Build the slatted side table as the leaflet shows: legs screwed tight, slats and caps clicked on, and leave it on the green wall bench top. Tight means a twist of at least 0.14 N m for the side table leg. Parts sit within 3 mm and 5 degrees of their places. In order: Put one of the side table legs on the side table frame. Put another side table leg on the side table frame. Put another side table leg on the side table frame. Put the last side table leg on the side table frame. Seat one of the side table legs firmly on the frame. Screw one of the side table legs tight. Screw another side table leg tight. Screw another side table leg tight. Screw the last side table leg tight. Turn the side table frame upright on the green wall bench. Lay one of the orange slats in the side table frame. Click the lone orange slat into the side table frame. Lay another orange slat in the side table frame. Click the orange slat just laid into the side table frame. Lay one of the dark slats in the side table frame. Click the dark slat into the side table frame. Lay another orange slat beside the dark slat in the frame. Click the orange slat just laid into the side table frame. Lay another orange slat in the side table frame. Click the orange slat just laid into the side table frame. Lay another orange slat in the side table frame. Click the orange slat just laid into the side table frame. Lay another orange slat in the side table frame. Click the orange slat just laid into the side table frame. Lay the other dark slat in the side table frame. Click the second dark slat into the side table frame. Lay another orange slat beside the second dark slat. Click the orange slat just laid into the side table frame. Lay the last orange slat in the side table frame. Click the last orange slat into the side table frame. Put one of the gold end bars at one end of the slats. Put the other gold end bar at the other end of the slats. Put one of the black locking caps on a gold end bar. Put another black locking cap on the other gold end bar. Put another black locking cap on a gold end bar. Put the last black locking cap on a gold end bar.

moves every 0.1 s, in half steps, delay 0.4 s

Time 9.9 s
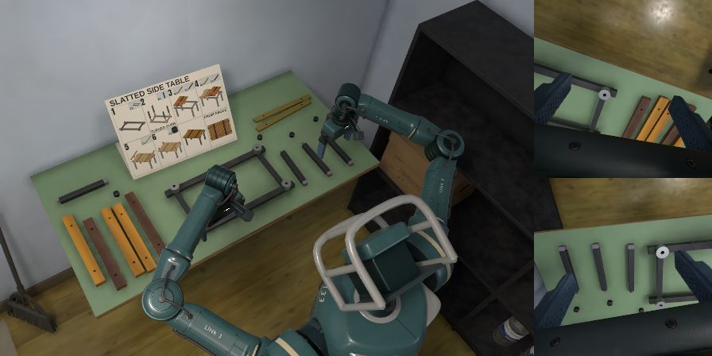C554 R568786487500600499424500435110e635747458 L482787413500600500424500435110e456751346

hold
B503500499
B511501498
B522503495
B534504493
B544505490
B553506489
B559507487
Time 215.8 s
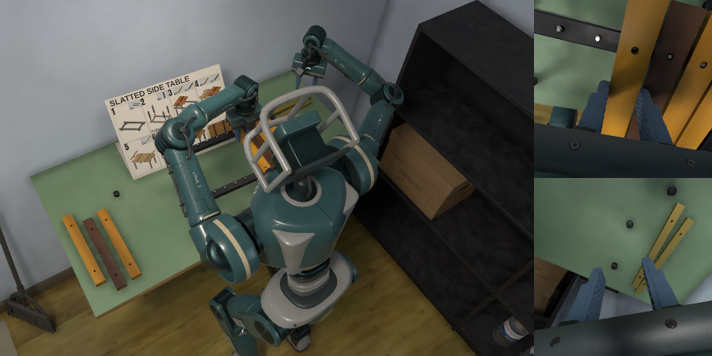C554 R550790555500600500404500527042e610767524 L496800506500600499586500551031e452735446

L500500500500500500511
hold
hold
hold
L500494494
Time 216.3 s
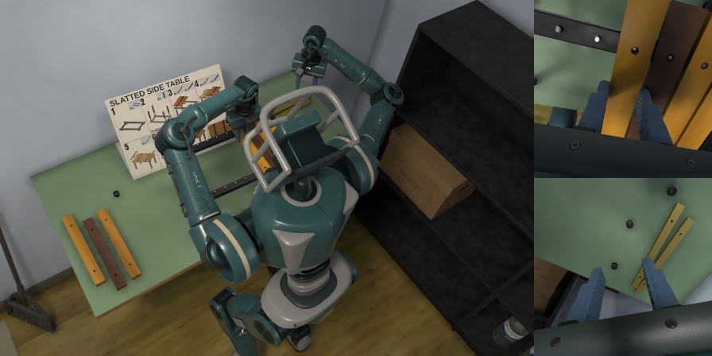C554 R550790555500600500404500527042e610767524 L496801506500600499586500551031e452735447

L500482483
L499480463
L502488441
L502502441
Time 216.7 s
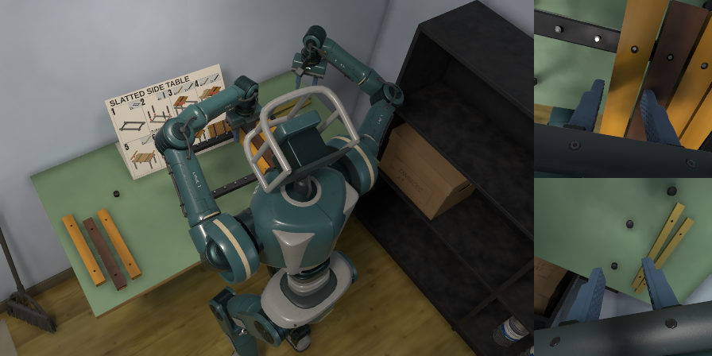C554 R550790555500600500404500527042e610767524 L496801506500600499586500551042e452735447

L501508456
L501514476
L501520490
L500522497
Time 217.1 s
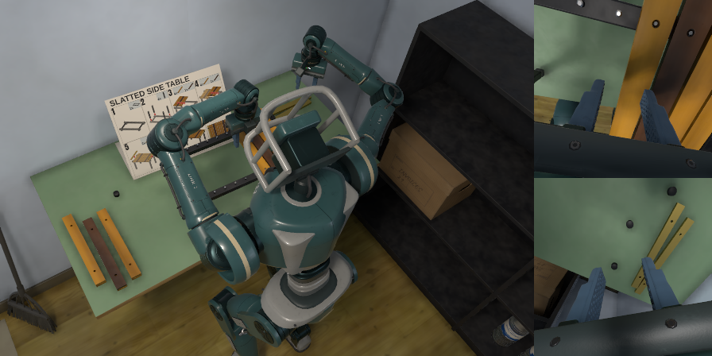C554 R550790555500600500404500527042e610767524 L496798497500600499586500551042e448732443

L500518500
L500520500
hold
hold
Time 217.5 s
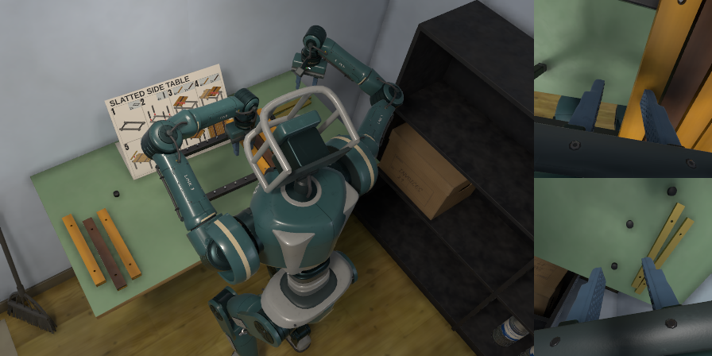C554 R550790555500600500404500527042e610767524 L496801493500600499586500552042e445731440

L499498499496500501500
L497476497
L483454492
L461442479
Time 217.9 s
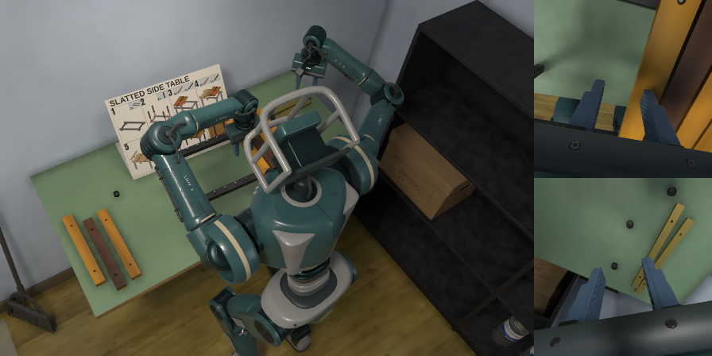C554 R550790555500600500404500527042e610766524 L496801493501600501586499552042e445731440

L432448464
L404456452
L386472445500498500500
L382488444e432500409
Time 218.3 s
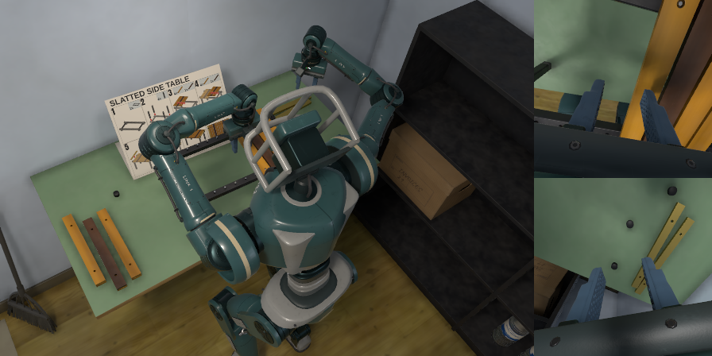C554 R550790555500600500404500527042e610767524 L494795491501600499586500552042e444729438

L380504445
L382512447
L382522447499498501500
L383530448
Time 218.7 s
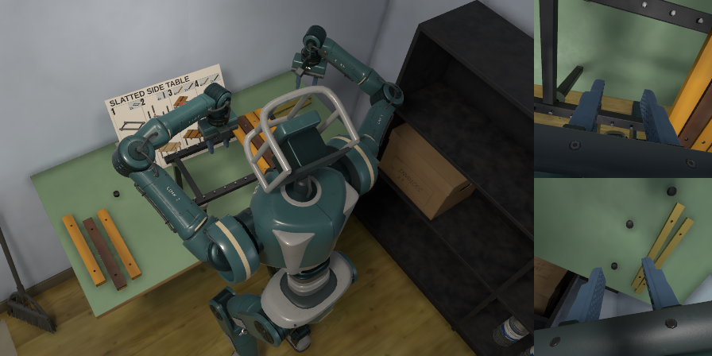C554 R550790555500600500404500527042e610767524 L474787481501600500585500552042e431726424

L386538451500498500500
L386546451
L389552454e476538430
L392558456500498503500
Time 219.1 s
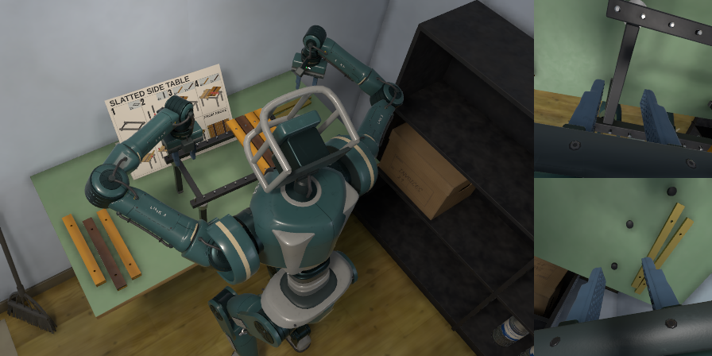C554 R550790555500600500404500527042e610767524 L449790470501600499585500553042e419731405

L395562459
L398568459500498500500
L402576461
L406584465
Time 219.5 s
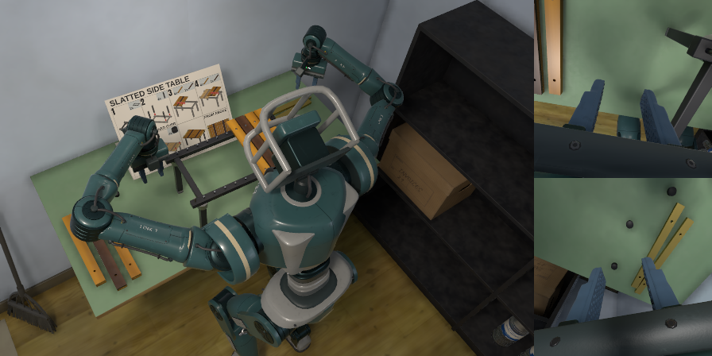C554 R550790555500600500404500527042e610767524 L425800460501600500584499554042e412740388

L416588469e494536486
L426592473e496532493
L446586478e496528501
L466574486
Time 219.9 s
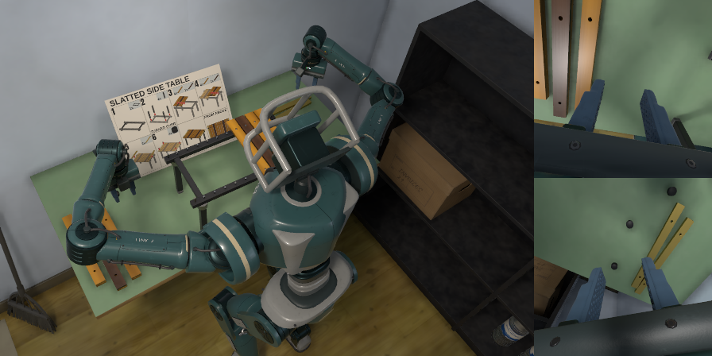C554 R550790555500600500404500527042e610767524 L404815451501600500584499555042e409749378

L484552496
L494534500
hold
hold
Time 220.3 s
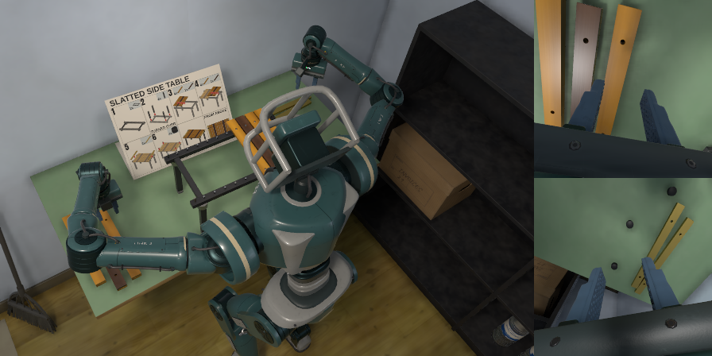C554 R549790555500600500404500527042e610766524 L391834446501600499584500555042e408756377

L501500501
hold
hold
hold
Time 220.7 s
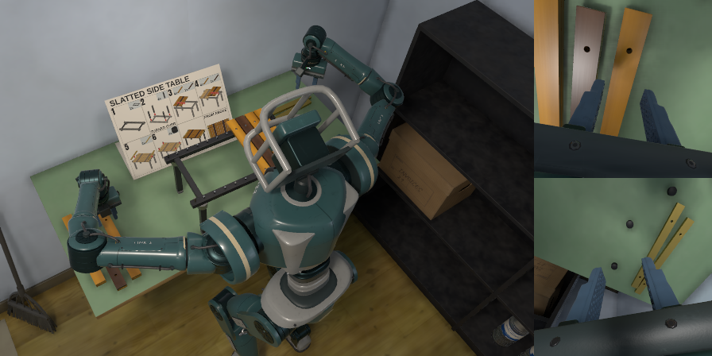C554 R550790555500600500404500527042e610766524 L389840446500600499584500555042e407759378

L503512494
L506526491501498501500
L507538487
L507538490
L504538493
L501532499
L501524499
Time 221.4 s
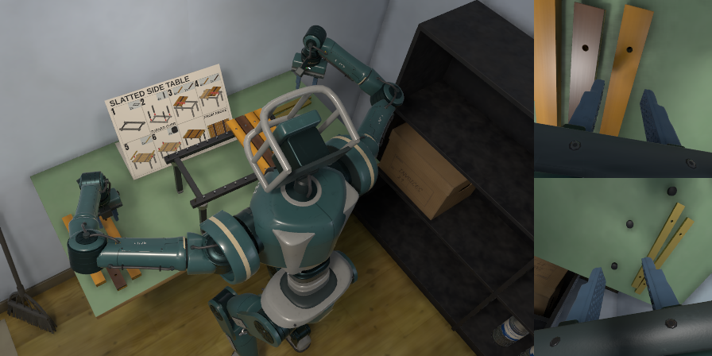C554 R550790555500600500404500527042e610766524 L390842445500600500584500555042e407760378

L500516500
L500508500
hold
L500500500
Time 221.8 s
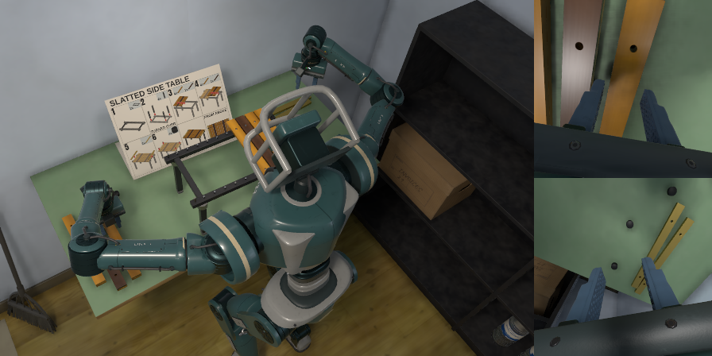C554 R550790555500600500404500527042e610766524 L391850443500600500583500555042e407763378

hold
L500500500500500500460
L500500500500500500460
L500500500500500500461
hold
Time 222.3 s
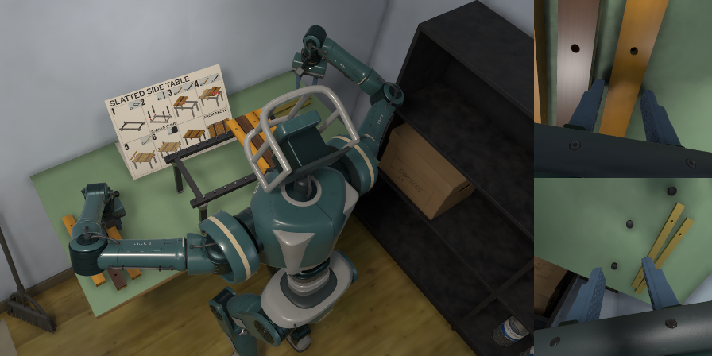C554 R550790555500600500404500527042e610766524 L391852443500600500583500555042e407764378

L500496500
L500476500
L504450501
L514418508e503464489
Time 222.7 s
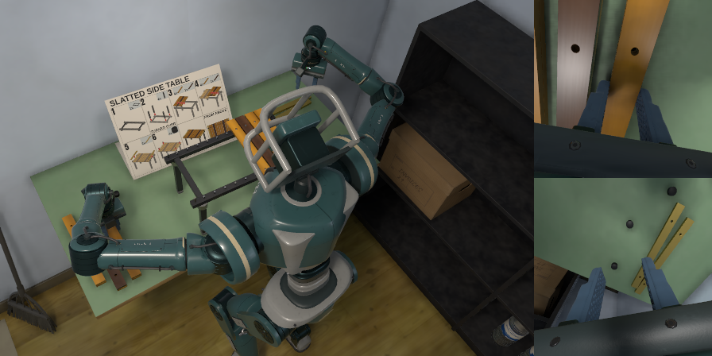C554 R550790555500600500404500527042e610766524 L391852443500600500583500555031e407764378

L529394517
L544386523
L557392530
L567398537
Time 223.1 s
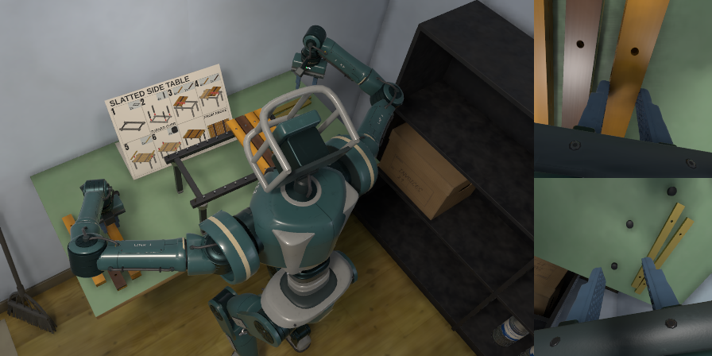C554 R550790555500600500404500527042e610766524 L391845443500600500583500555031e407762377

L576402543
L581410545499502499500e509452542
L587416548
L590424551
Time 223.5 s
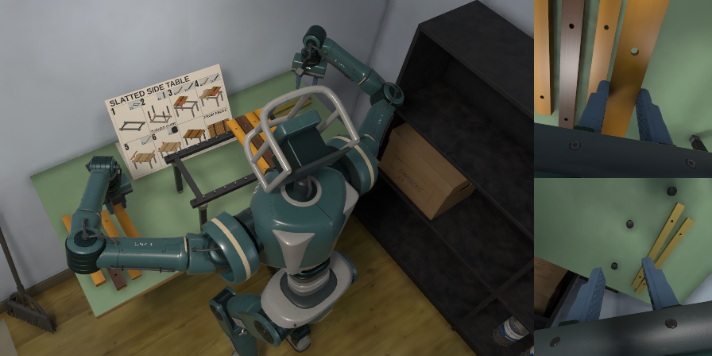C554 R550790555500600500404500527042e610766524 L401822449499600501583500555031e408753375

L593428554500502500500
L597436555
L601442559e531452577
L603452561499502499500e538456581
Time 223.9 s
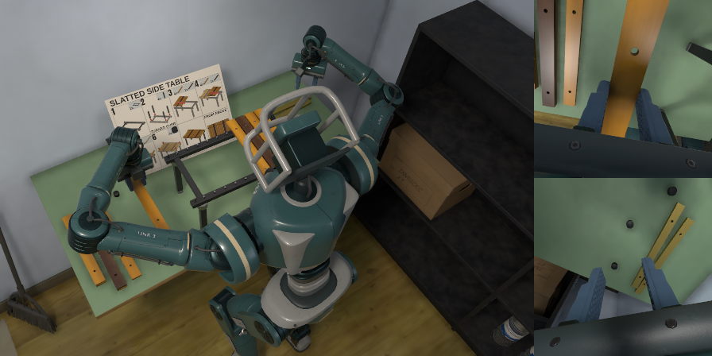C554 R550790555500600500404500527042e610767524 L419804459500600500584500555031e410744383

L604458562e544462584
L607468565501502499500e549470587
L609478566501502499500e555476587
L610492568e564484590
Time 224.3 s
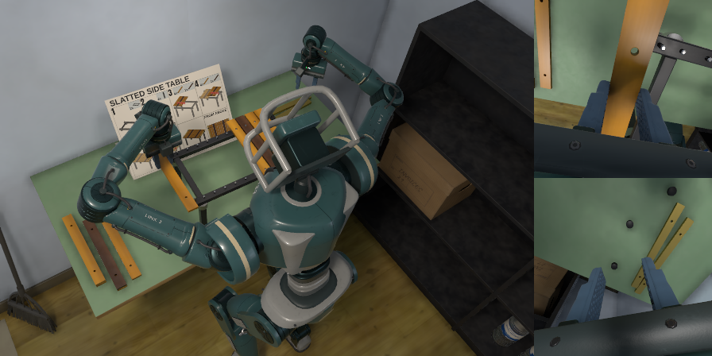C554 R550790555500600500404500527042e610766524 L439791471499600500584501554031e415735398

L609504569500502500500
L604520568
L594534561
L574544550
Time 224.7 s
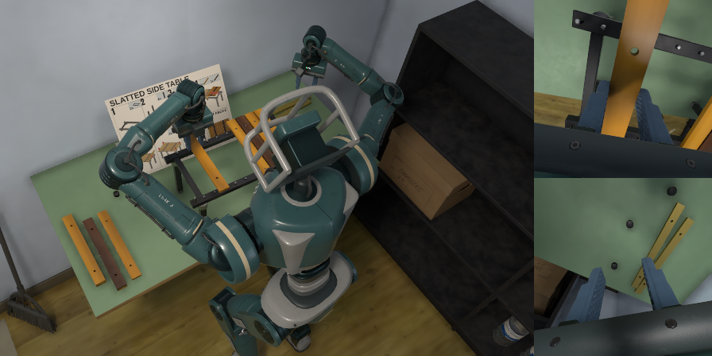C554 R550790555500600500404500527042e610766524 L462784484500600500585500553031e425728416

L551546536
L527540521
L510530510
L500514503
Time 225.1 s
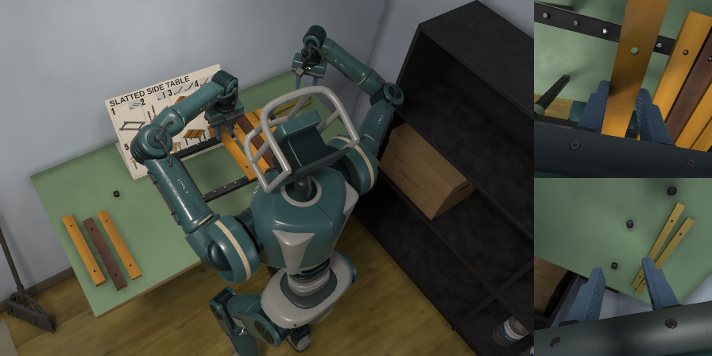C554 R550790555500600500404500527042e610767524 L483789498500600499585501552031e440728434

L500506500
hold
hold
L499506499500502500500
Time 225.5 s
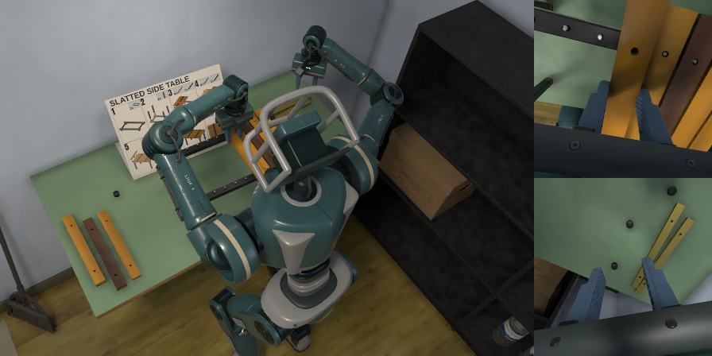C554 R550790555500600500404500527042e610767524 L488797502500600500585500552031e445732441

L499512499500502497500
L500516500
L500514500
L500510500
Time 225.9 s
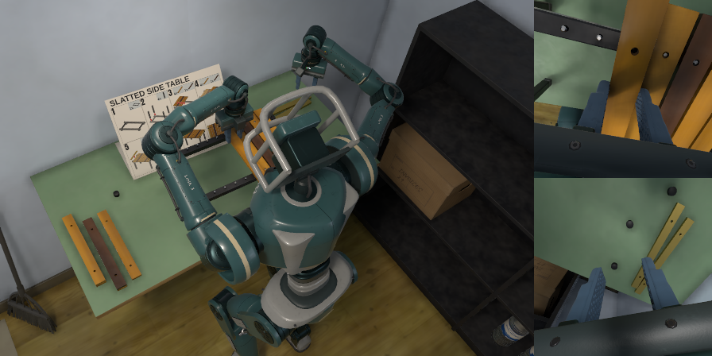C554 R550790555500600500404500527042e610767524 L488797502500600500585500552031e445733441

L500506500
L500504500
hold
hold
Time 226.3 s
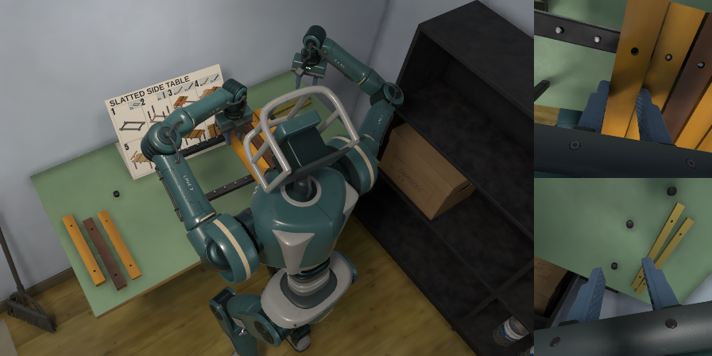C554 R550790555500600500404500527042e610767524 L488800502501600500586499551031e445734441

hold
L500500500500500500511
hold
hold
hold
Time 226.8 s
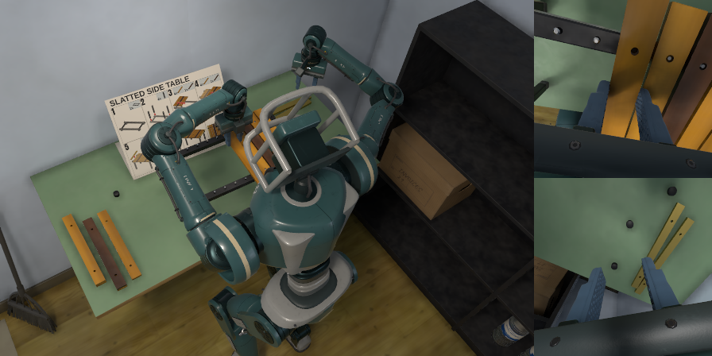C554 R550790555500600500404500527042e610767524 L488801502501600500586499551031e444735442

L500494492
L500482480
L499480463
L502488443
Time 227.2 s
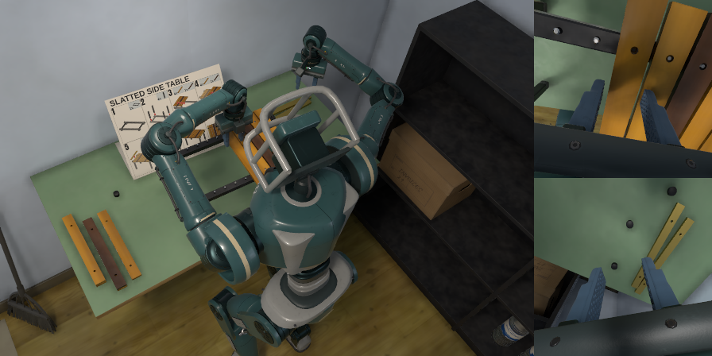C554 R550790555500600500404500527042e610767524 L488801502501600500586499551042e444735442

L503500439
L502508455
L501514476
L501520490
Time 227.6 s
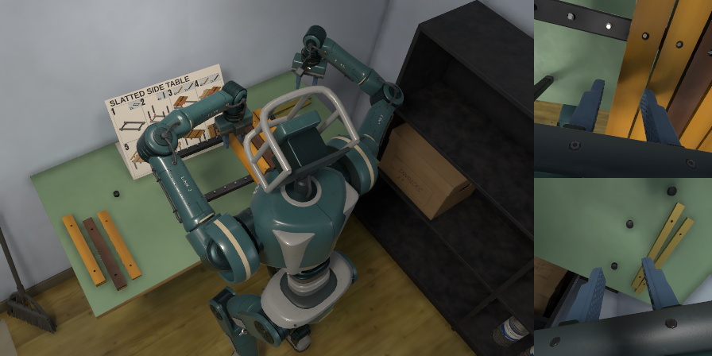C554 R550790555500600500404500527042e610767524 L488798496501600500586499551042e443732439

L500522497499500501500
L500520500
L500520500
hold
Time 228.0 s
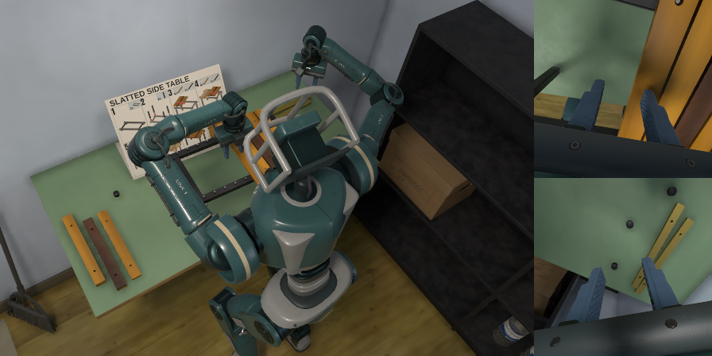C554 R550790555500600500404500527042e610767524 L488800488501600500586499551042e438730434

L499520499
hold
hold
L500500500
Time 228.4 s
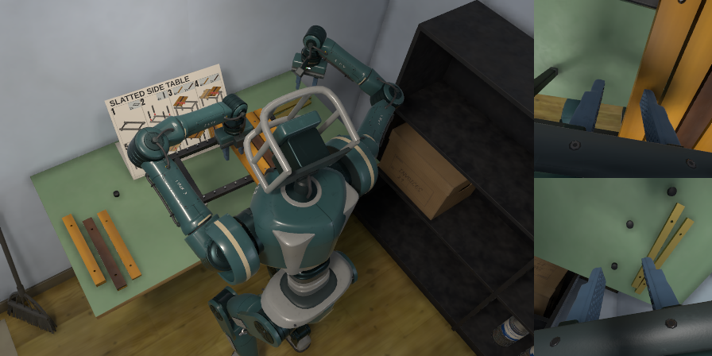C554 R550790555500600500404500527042e610767524 L489801488501600501586498551042e438731434

L497480500
L486460497
L466448489
L430446477e464478445
L402452466e448484427
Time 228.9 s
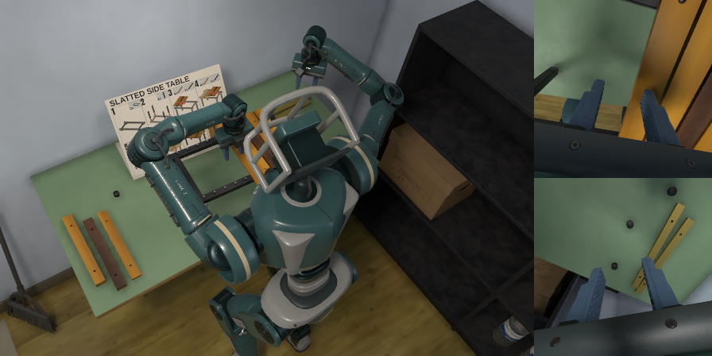C554 R550790555500600500404500527042e610767524 L488801488501600500586499551042e438731434

L382468458e438498415
L373488453
L370508450500498500500
L375524448
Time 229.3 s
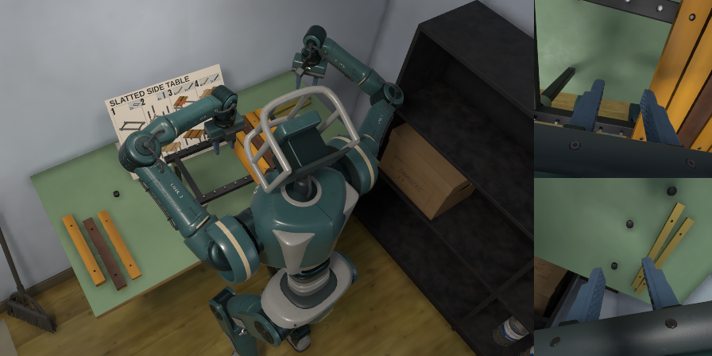C554 R550790555500600500404500527042e610767524 L478790485501600500586500551042e434727428

L376538447499498501500
L380548448499498501500
L385556449e471540427
L387564449e476540430
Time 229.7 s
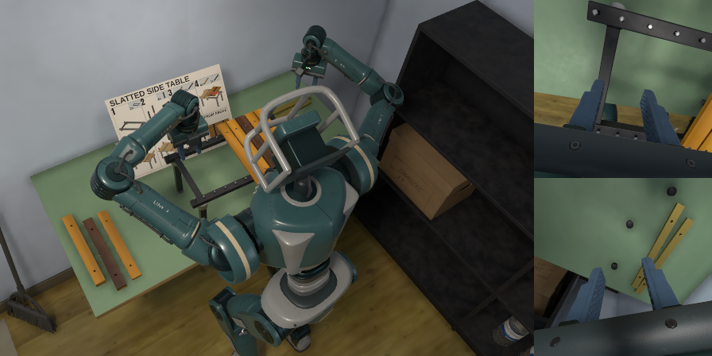C554 R550790555500600500404500527042e610767524 L452789475501600500585499552042e421729410

L390570452501498501500e481542439
L395578454
L402584455
L406588456499498501500
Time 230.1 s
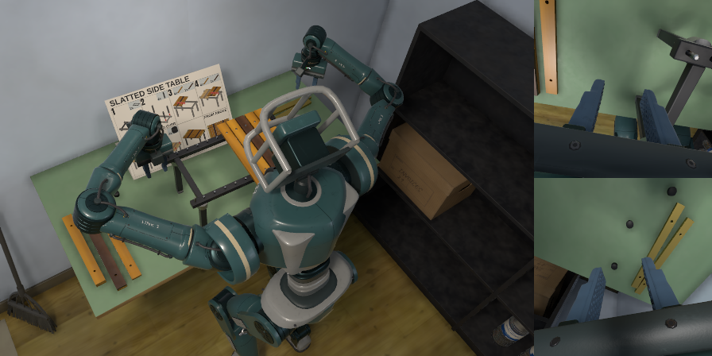C554 R550790555500600500404500527042e610767524 L428799464501600500585499553042e413738393

L410596458
L420596462
L437592470501498501500
L459578479e497524503
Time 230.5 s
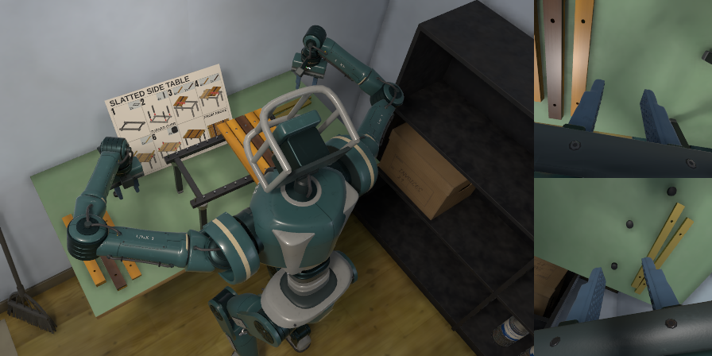C554 R550790555500600500404500527042e610766524 L406816454501600500584499554042e409748381

L479556490
L493534499
L499516501
hold
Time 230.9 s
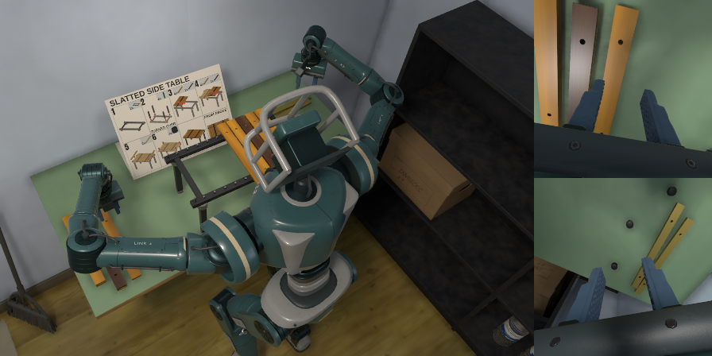C554 R550790555500600500404500527042e610766524 L391835446500600500584500555042e408757377

hold
hold
hold
L504512496
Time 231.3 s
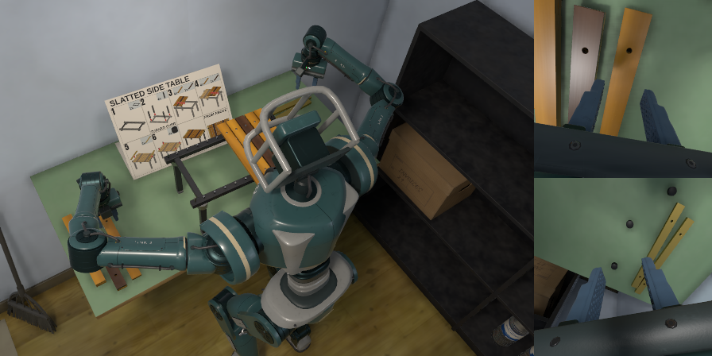C554 R550790555500600500404500527042e610767524 L389842445500600500584500555042e407759379

L507526490
L507538487
L505540489
L504538493
L503532497
L501524499
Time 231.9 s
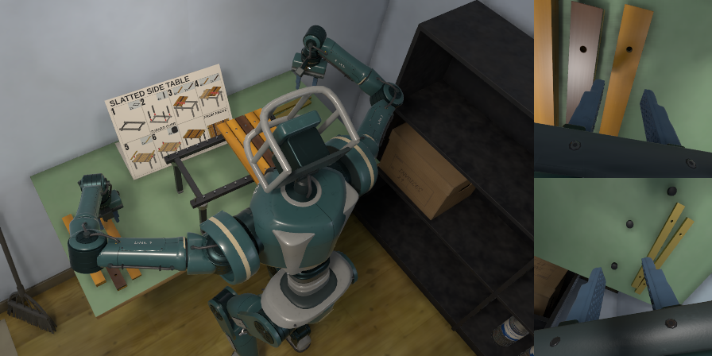C554 R550790555500600500404500527042e610767524 L390845445500600500584500555042e407760378

L501518499
L500510500
hold
hold
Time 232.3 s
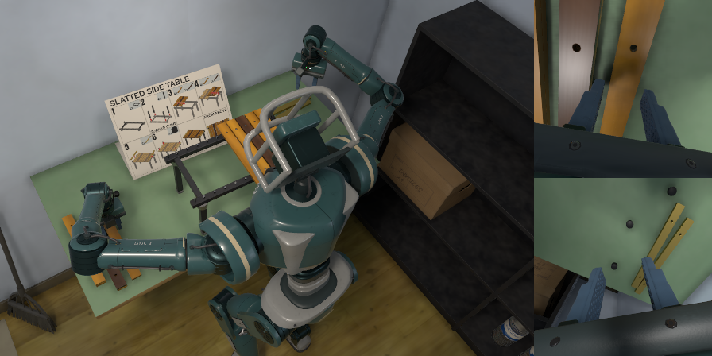C554 R550790555500600500404500527042e610767524 L391852443500600500584500555042e407763379

hold
L500500500500498500460
L500500500500498500460
L500500500500500500461
hold
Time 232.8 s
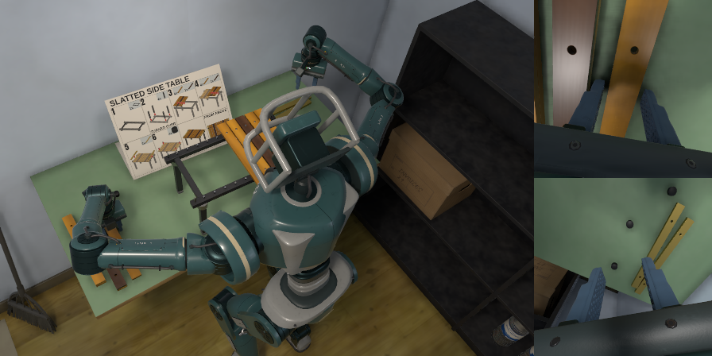C554 R550790555500600500404500527042e610767524 L391855443500600500584500555042e407764379

hold
hold
L501486501
L501462501
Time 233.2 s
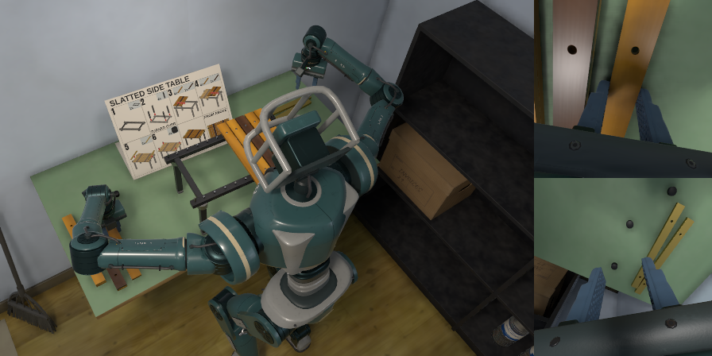C554 R550790555500600500404500527042e610767524 L391855443500600500583500555031e407764379

L509430508
L523402517
L539386529e504452499
L550384537
L560388541
L567392546499502499500
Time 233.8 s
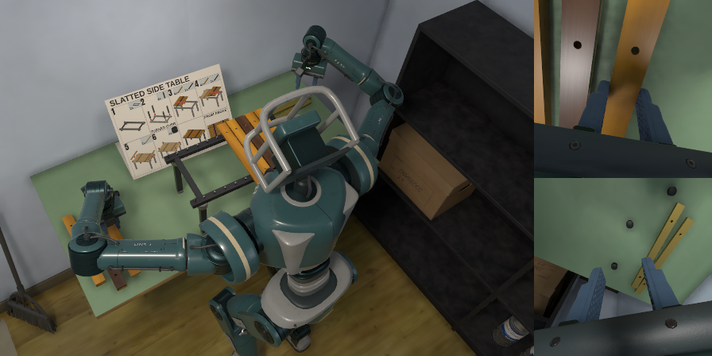C554 R550790555500600500404500527042e610767524 L392847444500600500583500555031e407762377

L573400548
L579404554
L584412554500502500500e516448555
L590418557e521448562
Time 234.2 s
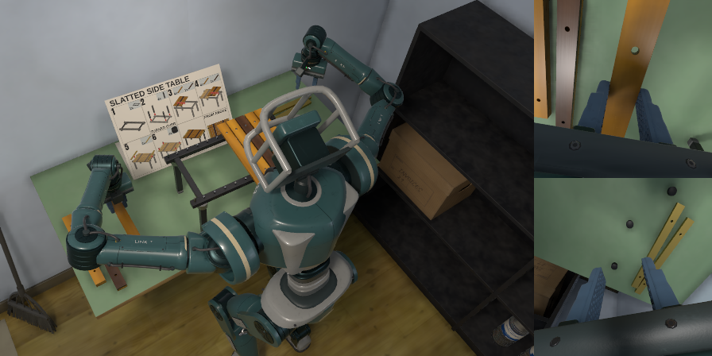C554 R550790555500600500404500527042e610767524 L401823451500600500583500555031e408752378

L596430559500502500500e525452569
L601440562e531456577
L606448563500502500500e538460581
L608458563e542466583
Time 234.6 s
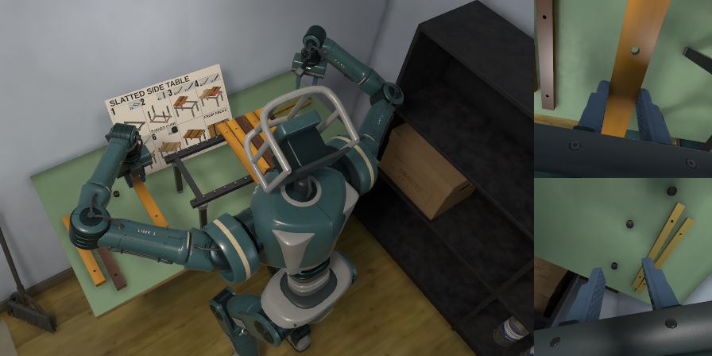C554 R550790555500600500404500527042e610767524 L418803462500600500584500554031e411743387

L613472565501502499500e549472587
L616486565501502499500e555478587
L616504562e559488588
L613520559500502500500e562498585
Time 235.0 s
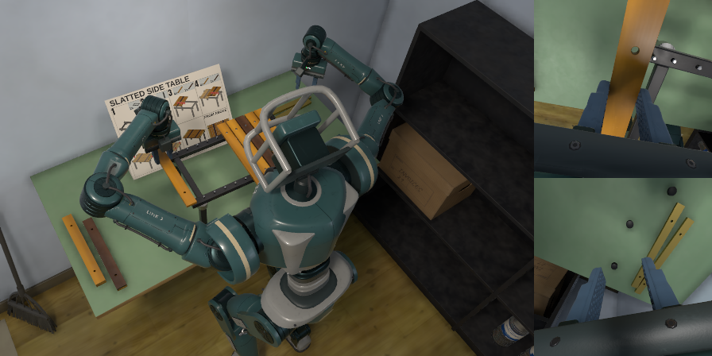C554 R550790555500600500404500527042e610767524 L438790474499600500585501553031e417733403

L598532551e558508575
L578542540e545516560
L550542526e529516539
L524536512
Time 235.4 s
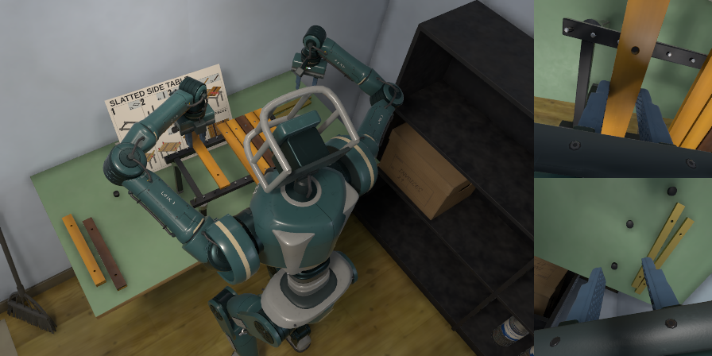C554 R550790555500600500404500527042e610767524 L462786488499600500585500552031e428728421

L507522504501500499500
hold
hold
hold
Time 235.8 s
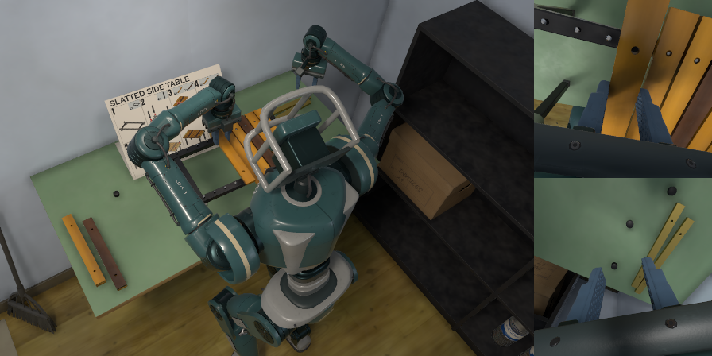C554 R550790555500600500404500527042e610766524 L479794496499600500586501552031e439731435

L501506499499500499500
L501514499497502497500
L500516500
L500514500
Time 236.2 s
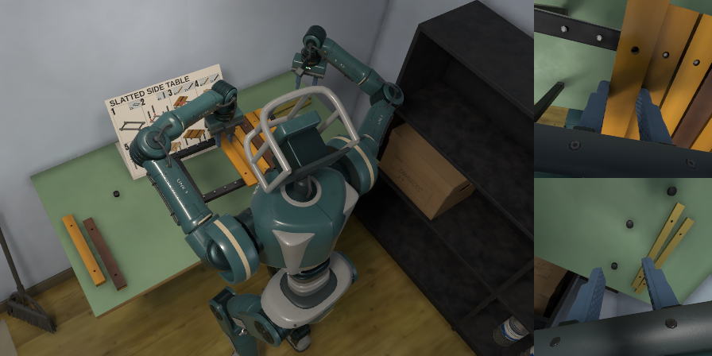C554 R550790555500600500404500527042e610767524 L480797497500600500586500552031e439732436

L500510500
L500506500
L500502500
hold
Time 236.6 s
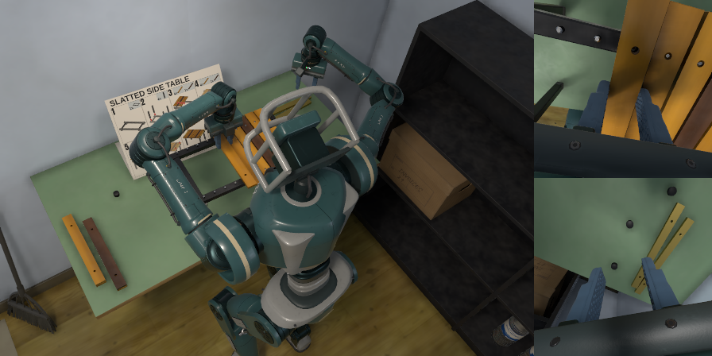C554 R550790555500600500404500527042e610767524 L480800497501600499586499551031e438733436

hold
hold
L500500500500500500511
hold
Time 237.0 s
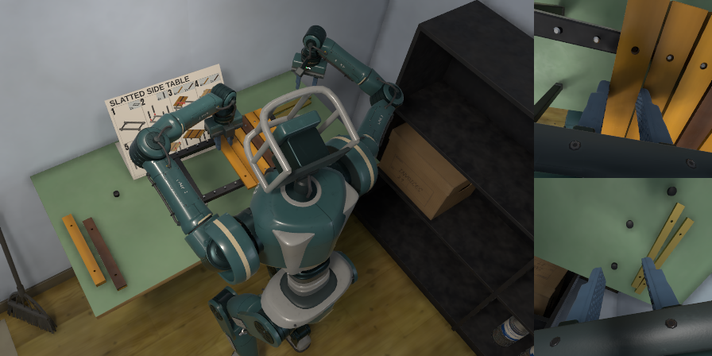C554 R550790555500600500404500527042e610767524 L480801497501600499586500551031e438734436

hold
hold
L501494493
L501482482
L501480462
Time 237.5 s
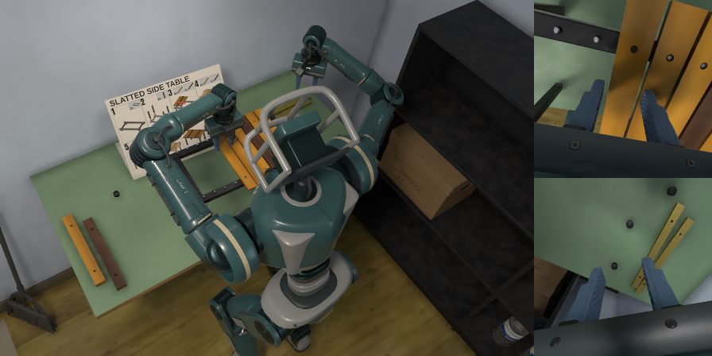C554 R550790555500600500404500527042e610767524 L480801497501600499586500551042e438734436

L500490442
L500502439
L502508455
L501514476
